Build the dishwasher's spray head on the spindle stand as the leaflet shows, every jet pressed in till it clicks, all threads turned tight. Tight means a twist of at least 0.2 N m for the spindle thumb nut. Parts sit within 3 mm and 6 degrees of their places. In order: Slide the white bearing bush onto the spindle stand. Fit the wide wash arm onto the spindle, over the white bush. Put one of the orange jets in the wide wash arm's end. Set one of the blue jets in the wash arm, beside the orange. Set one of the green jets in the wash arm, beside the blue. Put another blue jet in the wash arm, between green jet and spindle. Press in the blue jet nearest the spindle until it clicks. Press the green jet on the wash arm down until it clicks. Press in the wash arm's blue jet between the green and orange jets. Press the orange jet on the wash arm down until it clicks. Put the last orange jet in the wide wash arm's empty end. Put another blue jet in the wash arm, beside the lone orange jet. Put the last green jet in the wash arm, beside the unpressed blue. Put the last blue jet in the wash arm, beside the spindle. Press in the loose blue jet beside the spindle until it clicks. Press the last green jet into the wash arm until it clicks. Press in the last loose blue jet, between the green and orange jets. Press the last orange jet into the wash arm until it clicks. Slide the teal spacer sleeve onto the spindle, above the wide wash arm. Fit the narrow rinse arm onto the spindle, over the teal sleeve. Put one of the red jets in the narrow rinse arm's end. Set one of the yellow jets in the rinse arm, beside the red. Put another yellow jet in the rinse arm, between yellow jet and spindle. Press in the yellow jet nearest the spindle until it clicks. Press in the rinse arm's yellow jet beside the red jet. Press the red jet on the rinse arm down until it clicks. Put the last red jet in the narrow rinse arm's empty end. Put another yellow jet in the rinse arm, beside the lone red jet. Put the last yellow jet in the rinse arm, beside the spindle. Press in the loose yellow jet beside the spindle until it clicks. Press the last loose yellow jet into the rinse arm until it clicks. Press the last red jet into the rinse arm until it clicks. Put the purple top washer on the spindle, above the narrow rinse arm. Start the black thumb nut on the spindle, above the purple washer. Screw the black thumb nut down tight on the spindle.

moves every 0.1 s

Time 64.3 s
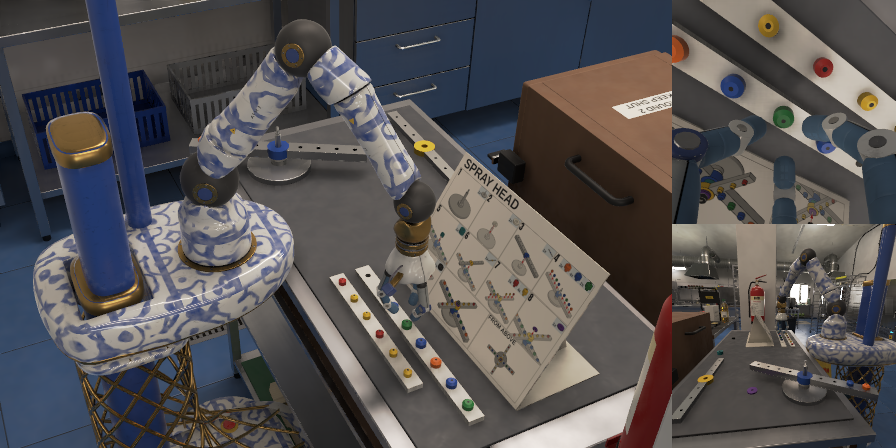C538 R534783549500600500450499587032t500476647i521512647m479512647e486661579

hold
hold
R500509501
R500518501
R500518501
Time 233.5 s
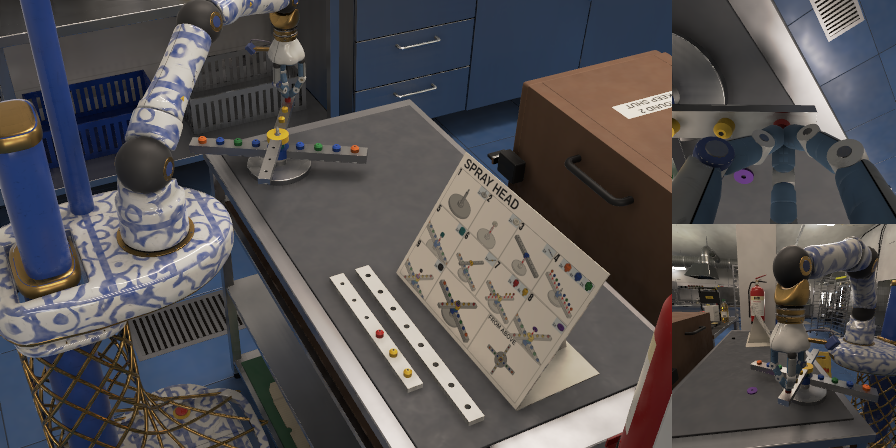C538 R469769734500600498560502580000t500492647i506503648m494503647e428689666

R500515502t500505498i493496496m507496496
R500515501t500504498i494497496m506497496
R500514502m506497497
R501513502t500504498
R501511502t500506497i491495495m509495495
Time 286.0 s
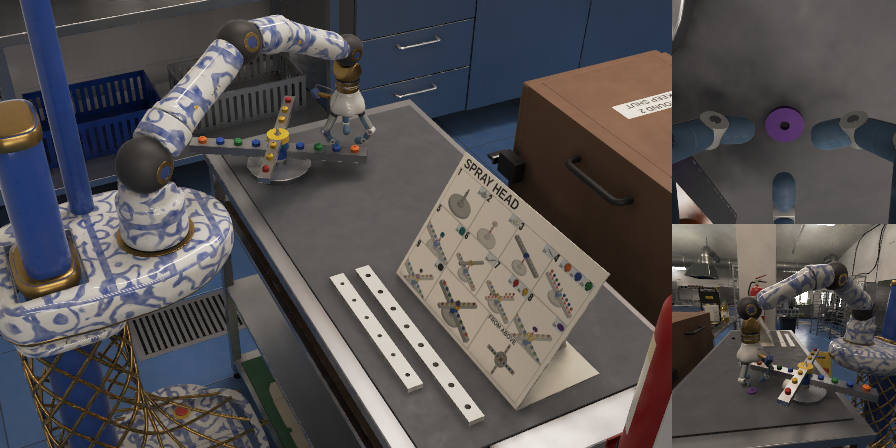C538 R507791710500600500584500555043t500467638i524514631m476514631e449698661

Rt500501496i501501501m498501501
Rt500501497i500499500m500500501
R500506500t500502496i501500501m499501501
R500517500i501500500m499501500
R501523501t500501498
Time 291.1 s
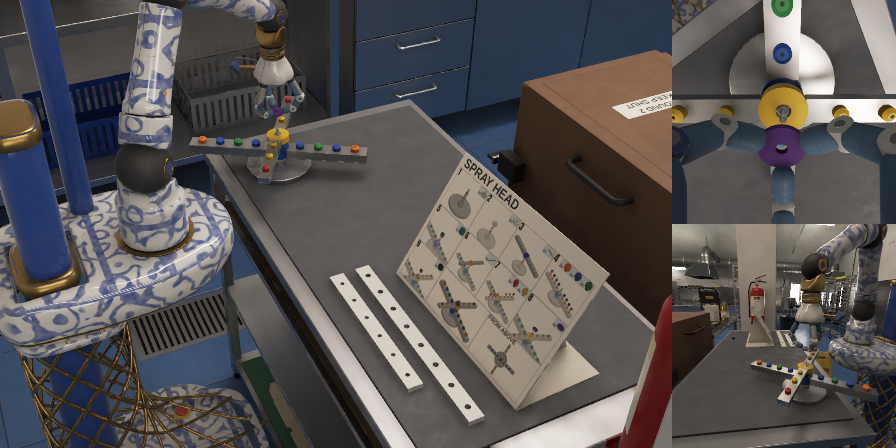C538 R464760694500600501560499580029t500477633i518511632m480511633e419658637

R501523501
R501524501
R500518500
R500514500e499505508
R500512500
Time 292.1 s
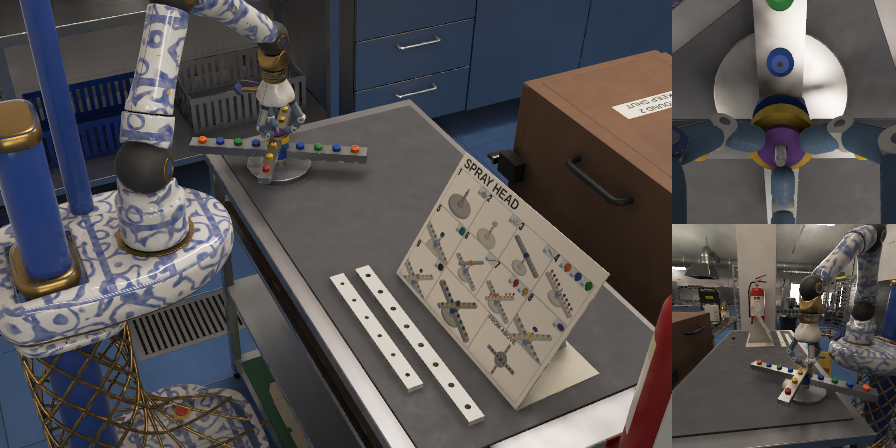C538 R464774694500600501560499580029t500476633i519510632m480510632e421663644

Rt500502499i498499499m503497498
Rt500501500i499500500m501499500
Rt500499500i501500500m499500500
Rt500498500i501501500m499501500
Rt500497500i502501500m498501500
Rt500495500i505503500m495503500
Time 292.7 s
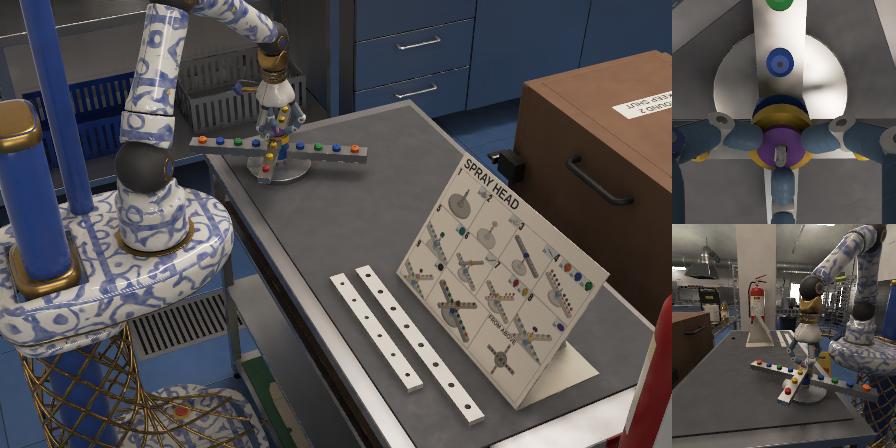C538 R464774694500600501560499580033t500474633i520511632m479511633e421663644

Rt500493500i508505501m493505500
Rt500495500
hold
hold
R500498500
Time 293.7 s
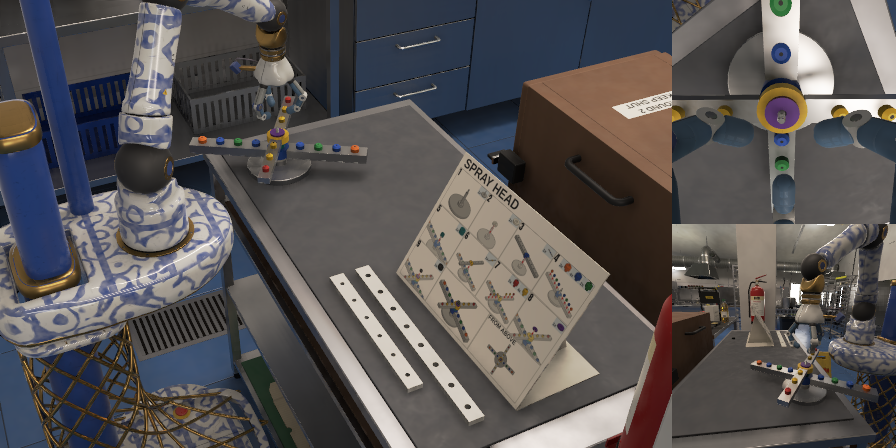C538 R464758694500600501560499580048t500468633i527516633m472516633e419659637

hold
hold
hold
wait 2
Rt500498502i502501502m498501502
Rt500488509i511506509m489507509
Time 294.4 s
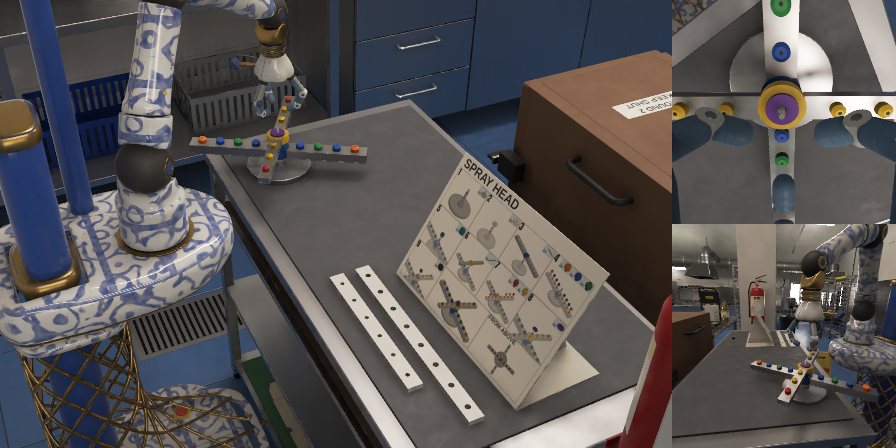C538 R464758694500600501560499580050t500467634i529517634m471516634e418658637

Rt500471515i527515515m473516515
Rt500461512i535520512m465520512
Rt500464504i531518504m469518504
Rt500478499i519511499m482510499
Rt500490498
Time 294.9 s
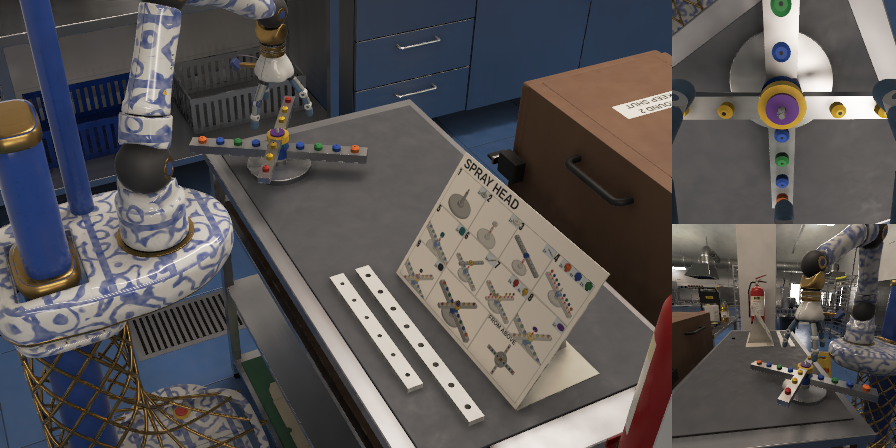C538 R464758694500600501560499580142t500419647i570540647m431540647e418658637

hold
hold
B501497500
B504488500
B508476500
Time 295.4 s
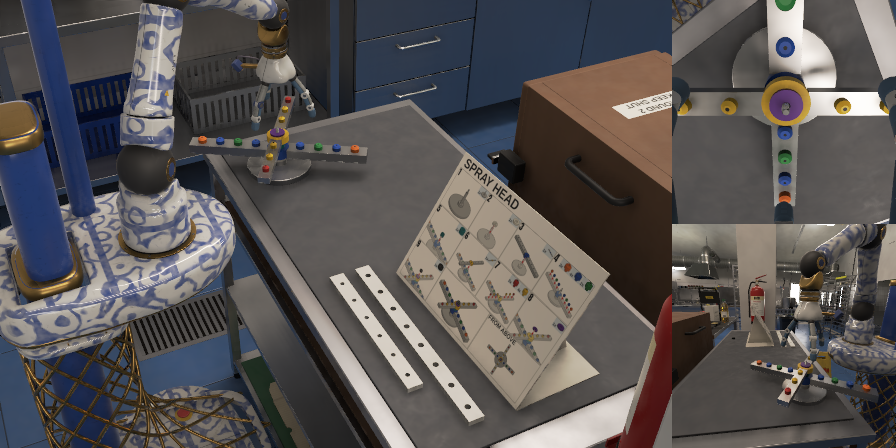C538 R466758692500600500560499580142t500418647i572541647m430541647e420658635

R502499498 B512464500
B516454500
B518447500
B520443500
B520442500
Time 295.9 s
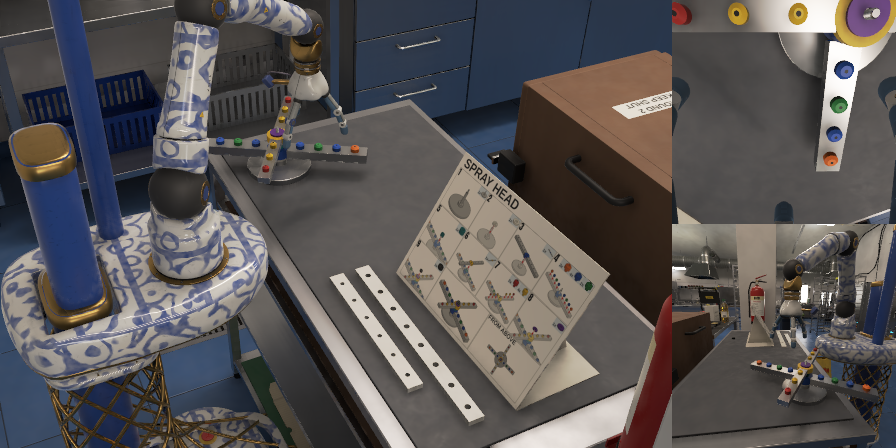C538 R487758671500600501560499580142t500418647i571541647m430541647e439658616

B519444501
B518449501
B516456500
B511466500
B507478500
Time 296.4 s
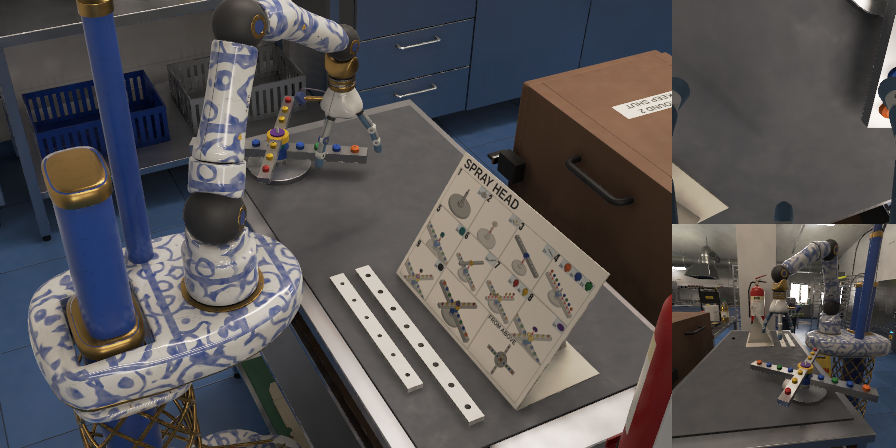C538 R504758654500600501560499580142t500418647i571541647m430541647e457658597

B504489500
B504488500
B508476500
B512464500
B513460500
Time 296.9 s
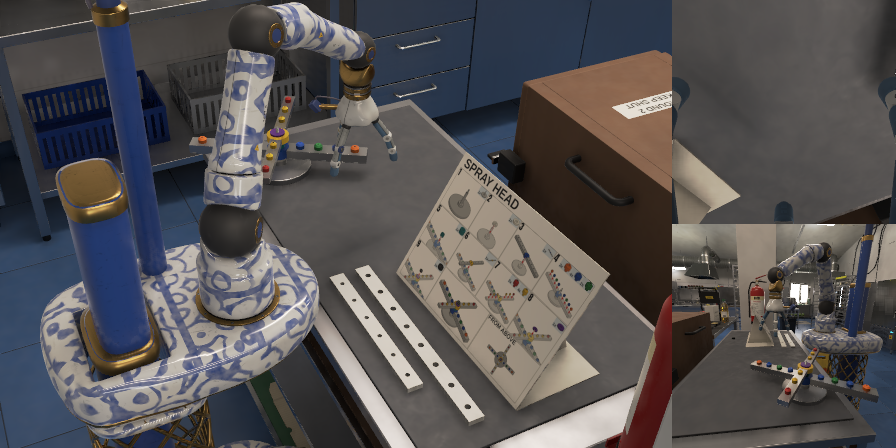C538 R513758644500600501560499580142t500418647i571541647m430540647e465658588

B512465501
B508478501
hold
hold
hold
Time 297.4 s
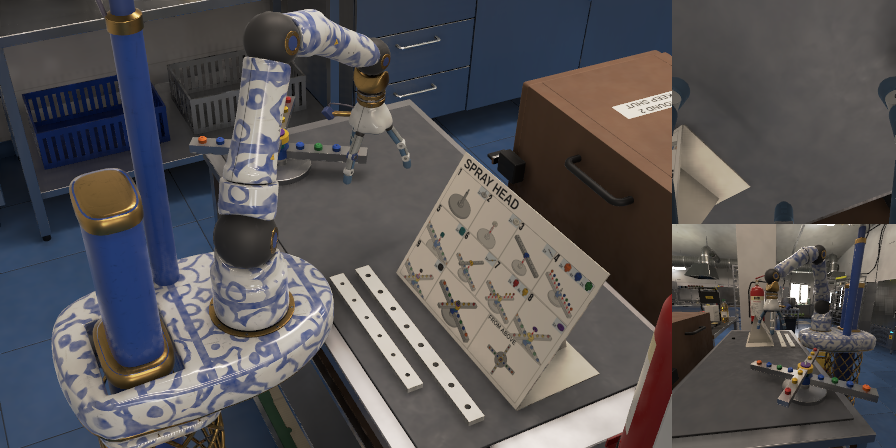C538 R518758639500600501559499580142t500418647i571541647m430540647e473658581

hold
hold
hold
R522504505t500503500i498499500m502499500
R545508510500500499500t500508500i493496500m506496500
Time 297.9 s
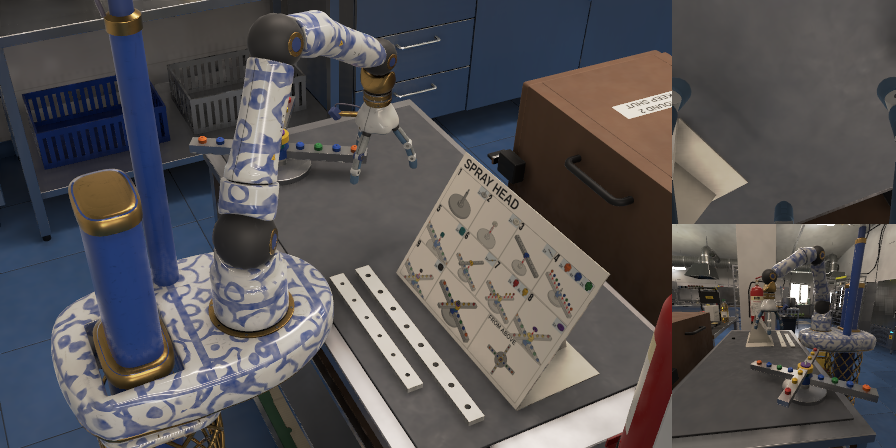C538 R525759640500600501559499580142t500420647i570540647m431540647e475660582

R554510513t500512500i490494500m510494500
R553509513t500511500i491495500m509495500
R553509512t500508500i491495500m509495500
R553510512501500498500t500506500i491495500m509495500
R554510510501499498500t500505500i491495500m509495500
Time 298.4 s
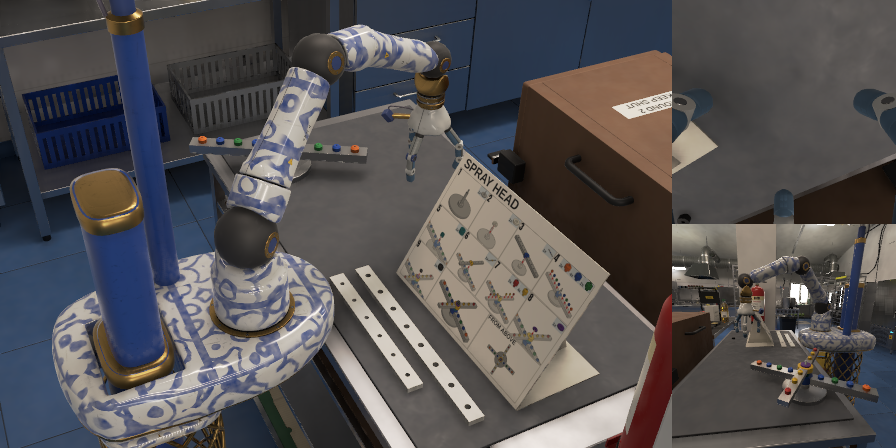C538 R553764646501600500559499581111t500435647i555532647m446531647e492674594

R553510505t500505500i491495500m509495500
R554510499501498498500t500507500i491495500m509495500
R553510492501496498500t500508500i491495500m509495500
R550509484500495498500t500508500i491495500m510495500
R548509477500494498500t500508500i490494500m510494500
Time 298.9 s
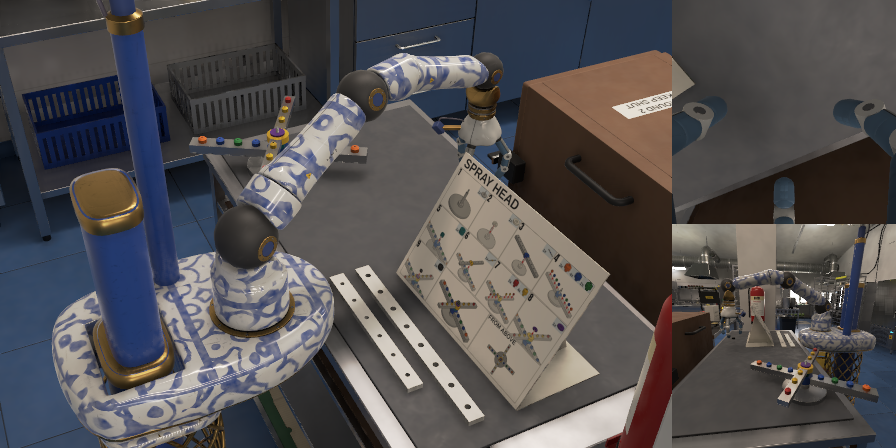C538 R581770642502600500554499584084t500446647i542524647m459524647e512693596

R543509470501492498500t500508500i490494500m510494500
R538508464501492498500t500508500i489494500m511494500
R535507461500492498500t500510500i489494500m511494500
R533507460500492498500t500512499i494497499m505497499
R530508460500493499500t500512499i494497499m505497499
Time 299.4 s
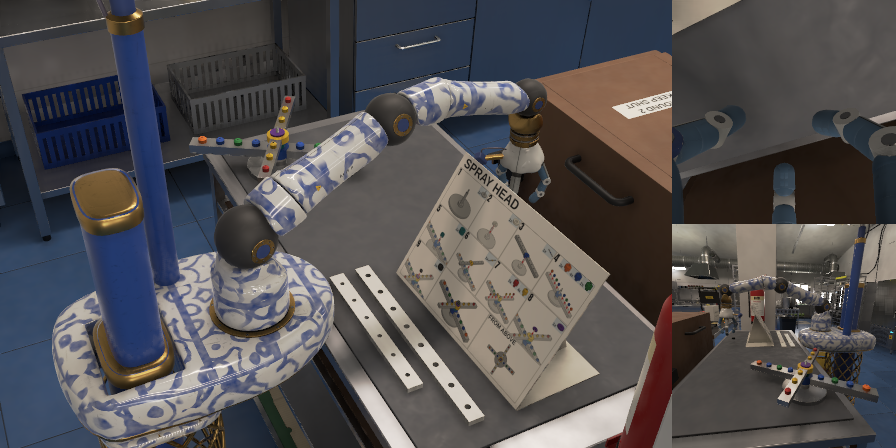C538 R601774622505600502540497591052t500461646i528516647m473516647e524700586

R527509459500495499500t500512500
R524509459500496499500t500501500i495497499m505497499
R522509459499497499500t500500501i499499500m501499500e511505485
R520510458t500501500
R517511460t500506499i497498499m503498499
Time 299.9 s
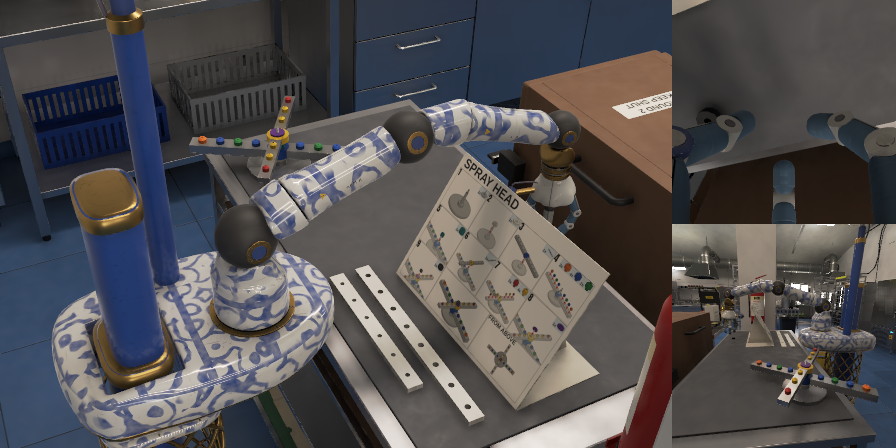C538 R613780600505600501535497594043t500468647i524514646m476514646e532703576

R516510458500499500500t500502500i500500501m499500501
R515510460t500501500i499499500m501499500
R513509467500495499500t500501501i502501501m498501501
R510507474499492499500
R505503484499494499500t500501500
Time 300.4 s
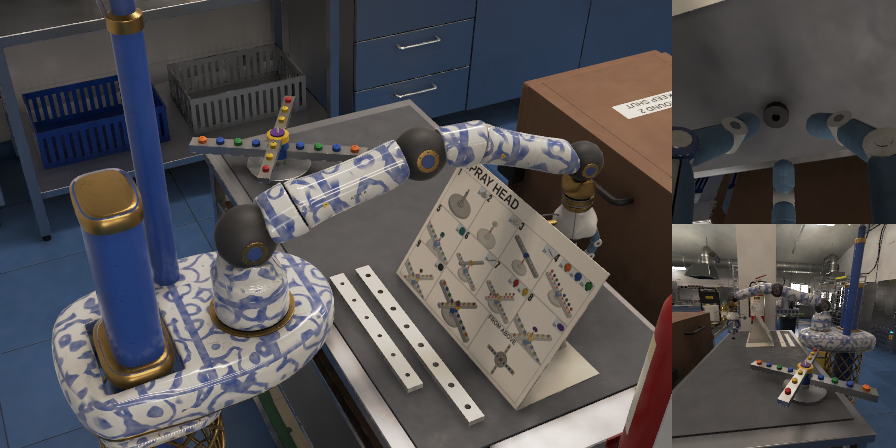C538 R619784582506600502527497596041t500471647i524514647m476514647e537706567

hold
R500499500500500500500
hold
hold
R501509499
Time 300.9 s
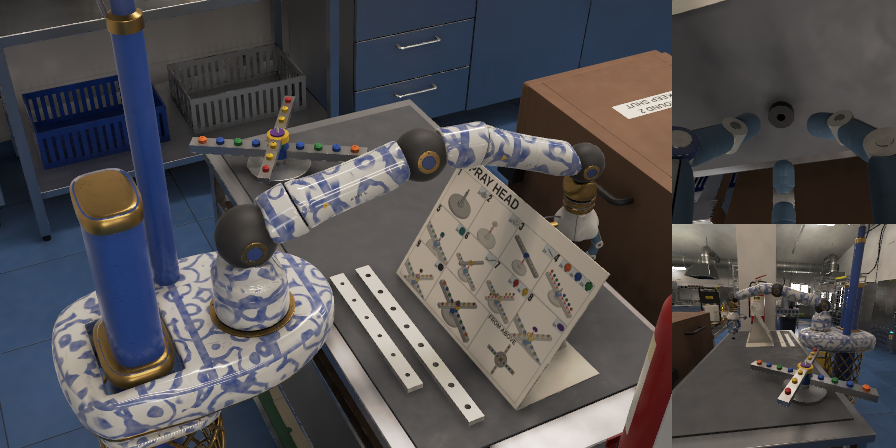C538 R620785582506600502527497596041t500471647i525514647m475514647e537706566

R503517499500500499500
R503518499
R501514499
R501511500
R501510500
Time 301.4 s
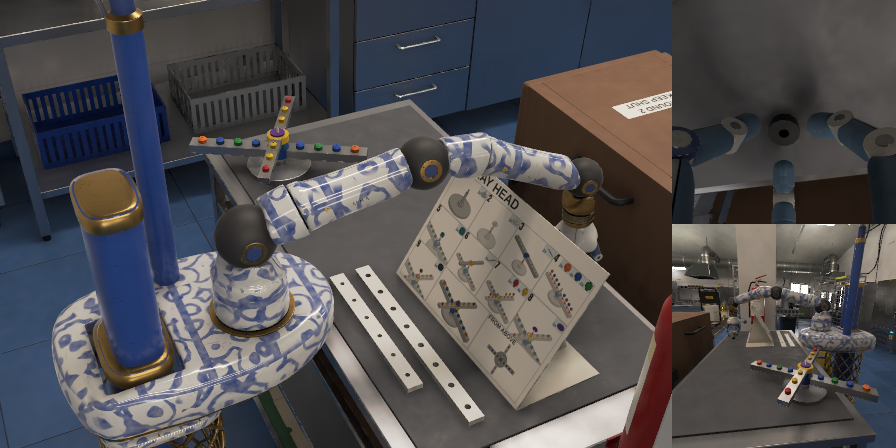C538 R621793581507600502527497596041t500471647i525514647m475514647e538710566

R500510500
R500508500
R500505500
hold
hold
hold
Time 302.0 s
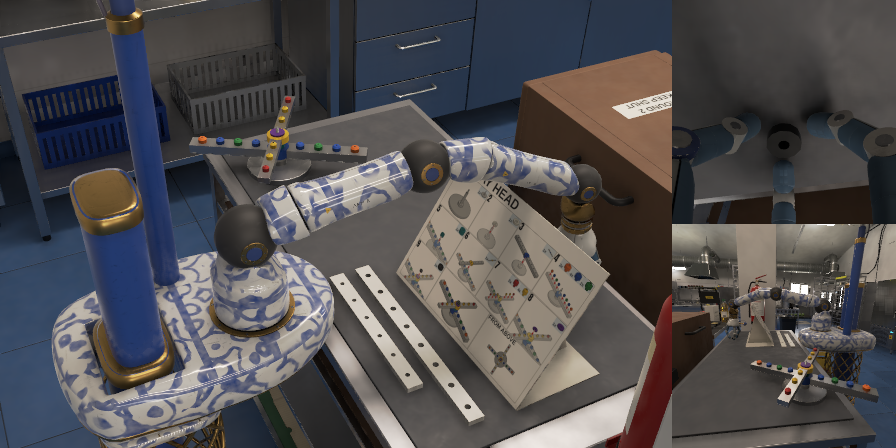C538 R621796581507600502527497596041t500471647i525514647m475514647e539712566

Rt500505500i495497500m505498500
hold
Rt500505500i495497500m505497500
Rt500505500i495497500m505497500
Rt500505500i495497500m505497500
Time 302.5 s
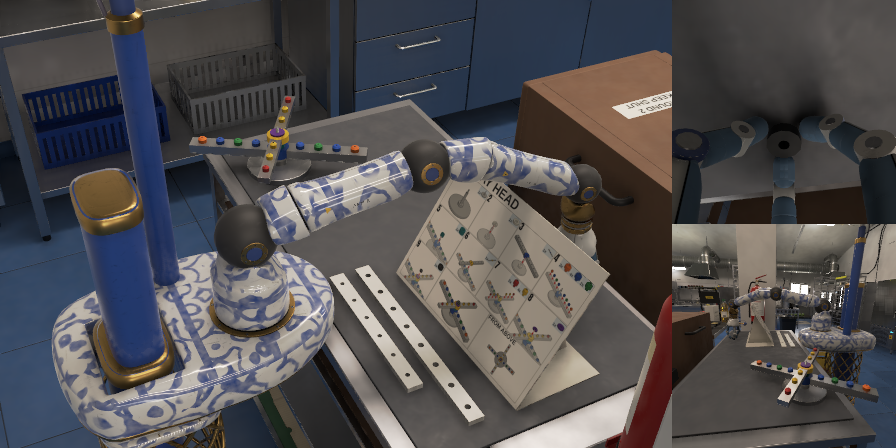C538 R621796581507600502527497596027t500478647i518511647m482511647e539712566

Rt500505500i495497500m505497500
Rt500505500i495497500m505497500
Rt500503499i496498498m504498498
Rt500506497i491495495m509495495
Rt500510494i486492491m514492491
R500497500t500511495i485492492m515492492
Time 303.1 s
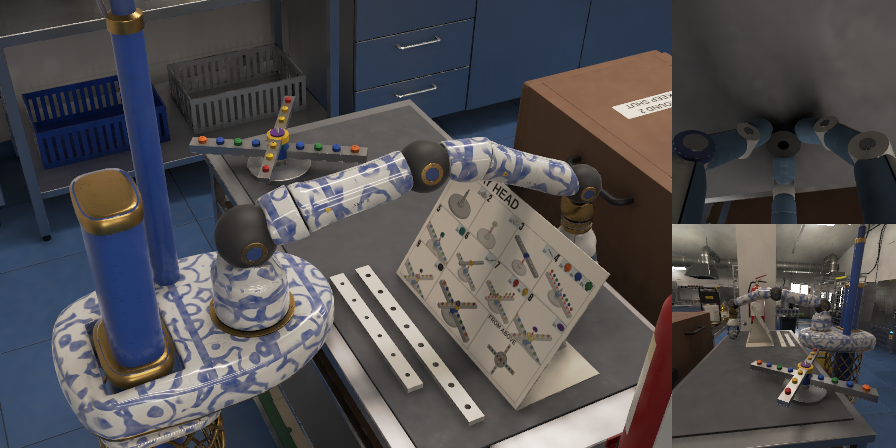C538 R621796581507600502527497596021t500481646i516509647m484509647e539712566

R500492500
R500485500i486493493
R500479500
R499475500m514492493
R499474500
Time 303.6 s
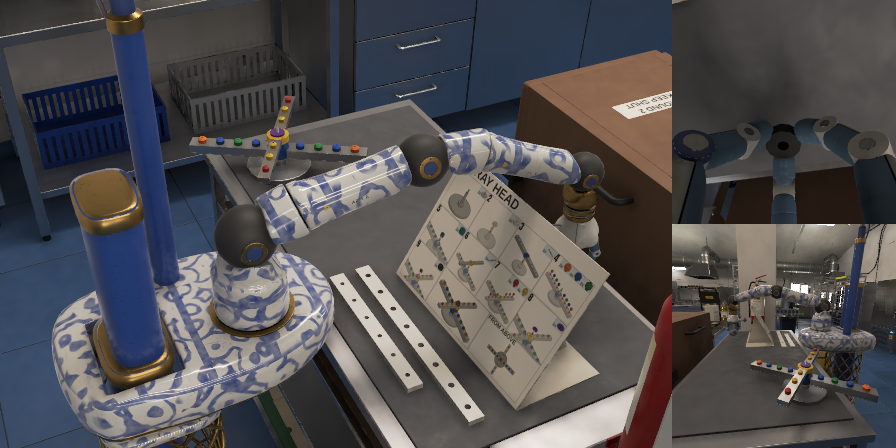C538 R621788581507600502527497596020t500482646i516508646m484509646e538708566

R500479500
R500490500
hold
hold
R495497511500498500500
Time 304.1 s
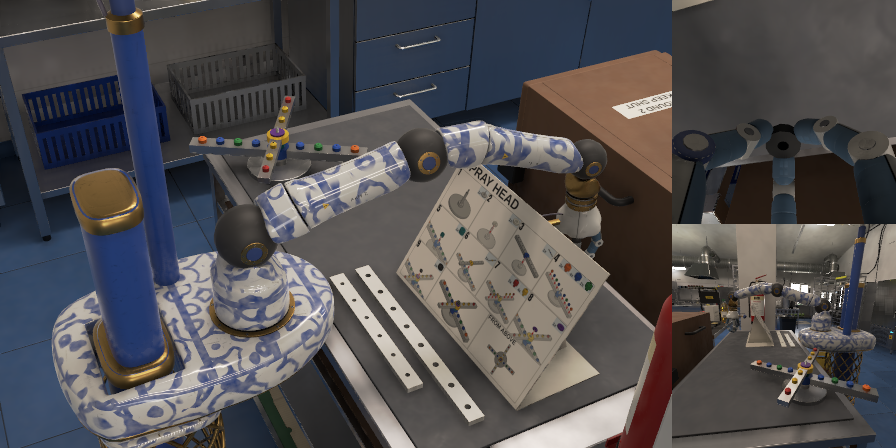C538 R621782581507600502527497596020t500482646i516508646m484509647e537706565

R491495524500495500500
R486492536499490500500
R483491542499486500500
R481490545499485499500
R480490547499484500500
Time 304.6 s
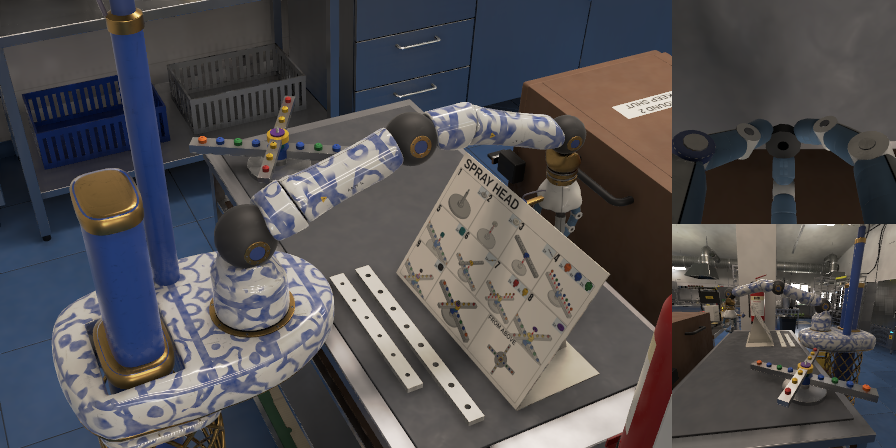C538 R613778600507600502508498600020t500482646i515508646m484509647e532701574

R478489546499483500500
R476489544499483500500
R473488544499482500500e484495522
R471489543499482501500i486494493
R469489542499482501500
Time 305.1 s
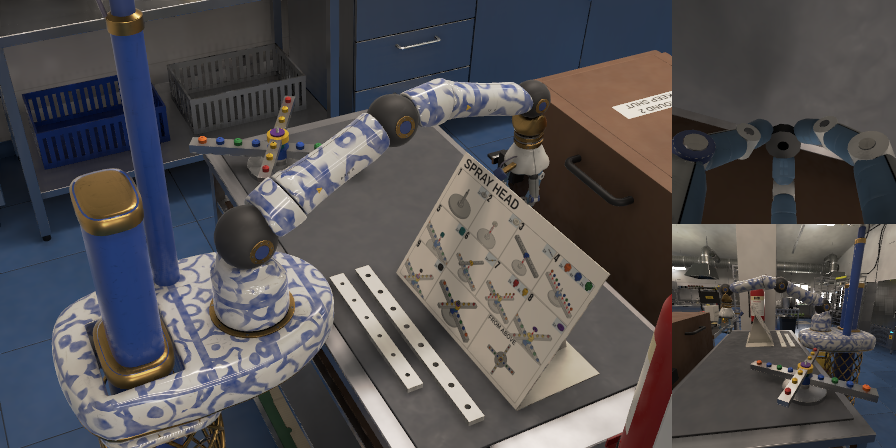C538 R600773625506600502475500597020t500482646i515509646m484509647e524699585

R468488540499481501500
R466489537499481501500
R465490536499482501500
R463490534499482501500
R462491531499482501500
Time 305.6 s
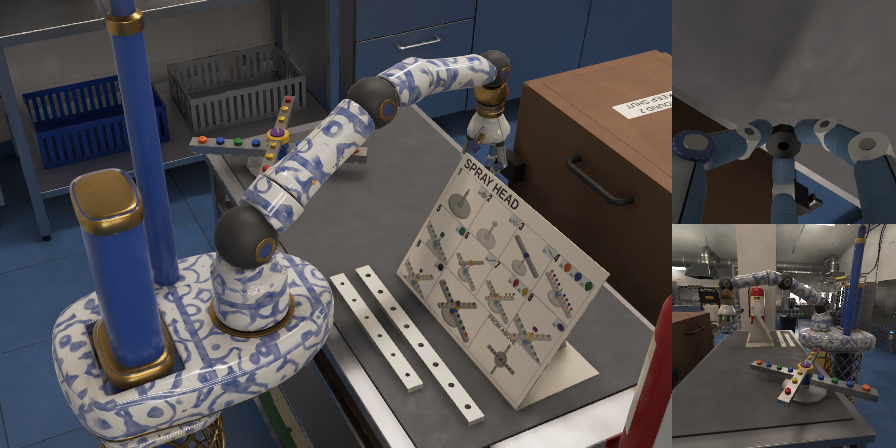C538 R581767645505600502444501583020t500482646i515509646m484509647e515694593

R460492527499481501500
R458493525500481500500
R458493523500482500500
R457493521500482501500
R455494519500481501500
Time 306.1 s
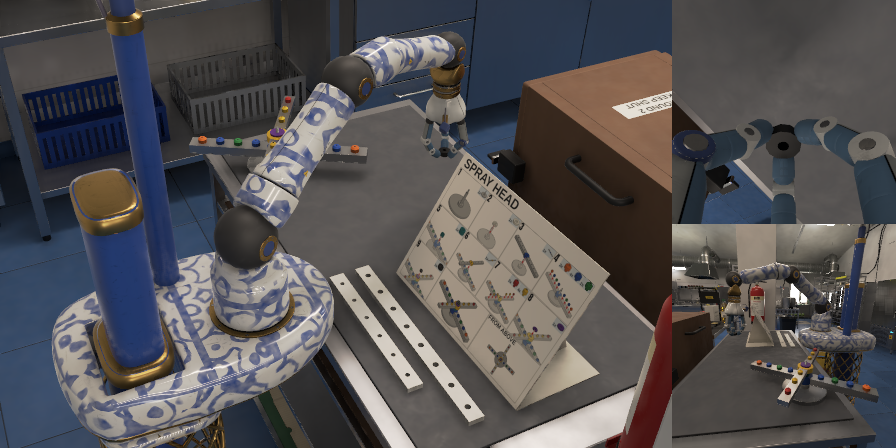C538 R559763658504600502419501558020t500482646i515509646m484509647e504685596

R454495518500481501500
R454495517500482501500
R454495517500482501500
R454495516500482501500
R453495516500481501500e480492504
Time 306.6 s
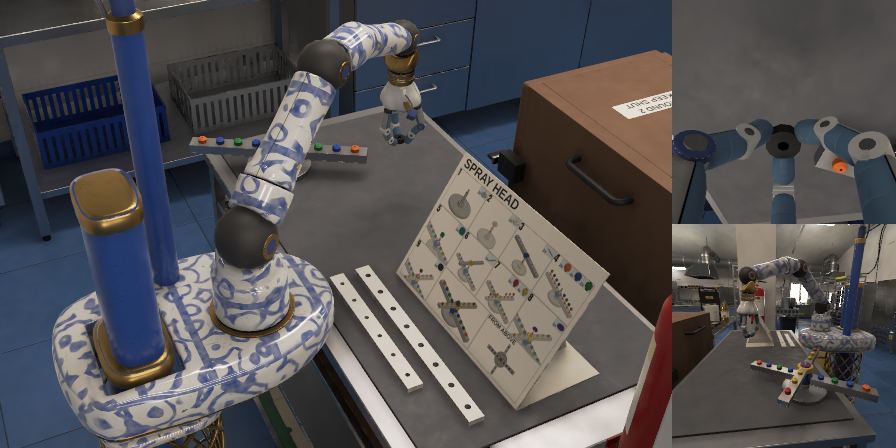C538 R534760668502600504404501527020t500482646i515509646m484509647e493678597

R453495517500481501500e480494505
R454495517500482501500
R455495517500482501500
R454495517500481501500
R454495517500482501500
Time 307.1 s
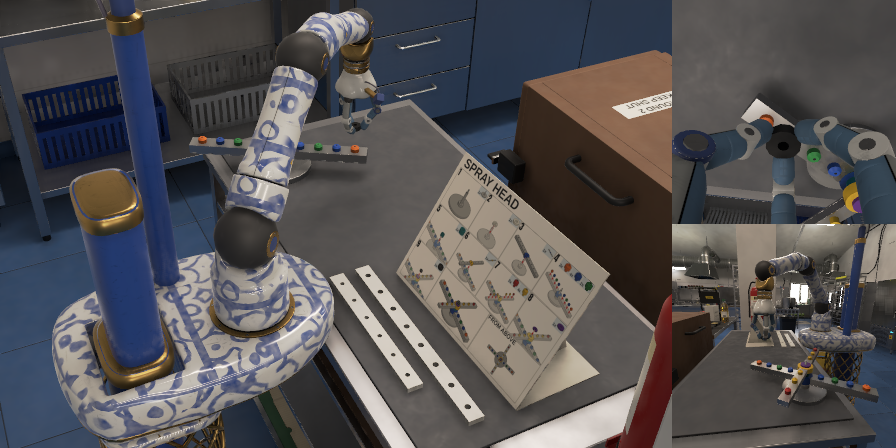C538 R509758677499600504400500492020t500482646i515509646m484509647e484676600

R454495517500482501500
R454495517500481500500
R454495516500482500500
R455497516501483501500
R458500515501484501500
